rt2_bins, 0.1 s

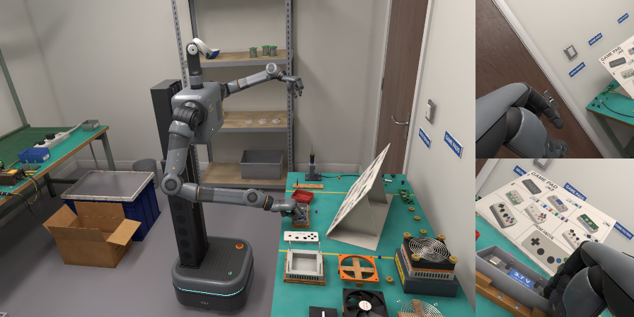R 555 -331 35, 53 7 -85, 85 1 53, 0, tips 23 44 81, 24 48 124, 6 44 75, -13 40 67. L 494 422 357, 38 -22 -90, -86 27 -43, 7, tips 16 -29 124, 25 -63 125, 6 -44 75, -13 -40 67. Base. Camera 648 -1533 910, -24 87 -44, 97 23 -8

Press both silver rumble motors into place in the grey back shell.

0 128 128 129 128 128 128 255 128 128 128 128 128 128 128 128 128 128 128 128 128 128 128 128 128 128 235 128 128 128 128 128 128 128 128 128 128 128 128 128 128 128
